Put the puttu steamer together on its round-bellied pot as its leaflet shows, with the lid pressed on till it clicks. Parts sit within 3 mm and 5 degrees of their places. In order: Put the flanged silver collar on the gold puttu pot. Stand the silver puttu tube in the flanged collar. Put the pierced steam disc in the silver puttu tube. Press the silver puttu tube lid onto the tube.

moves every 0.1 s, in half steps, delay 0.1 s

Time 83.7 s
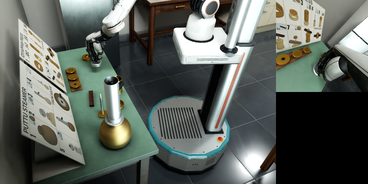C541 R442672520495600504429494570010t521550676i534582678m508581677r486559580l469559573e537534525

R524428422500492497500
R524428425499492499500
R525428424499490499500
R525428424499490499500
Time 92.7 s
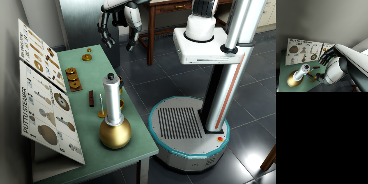C541 R485589414495600501407495538042t521535676i534598678m509598678r486557591l470555583e565532500

Rl501500501
R503496506
hold
hold
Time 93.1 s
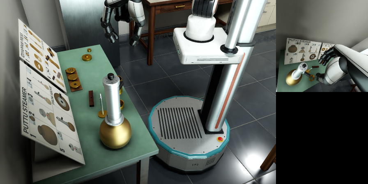C541 R487587417495600502408495538042t521535676i534598678m509598678r486557593l470555585e566531502

hold
hold
hold
hold
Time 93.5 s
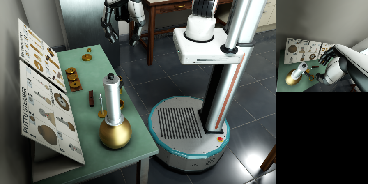C541 R487587417495600502408495538042t521535676i534598678m509598678r486557593l470555585e566531502

hold
hold
hold
hold
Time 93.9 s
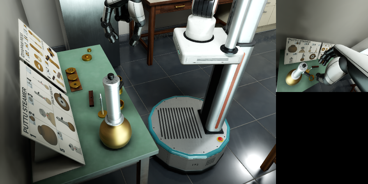C541 R487587417495600502408495538042t521535676i534598678m509598678r486557593l470555585e566531502

done
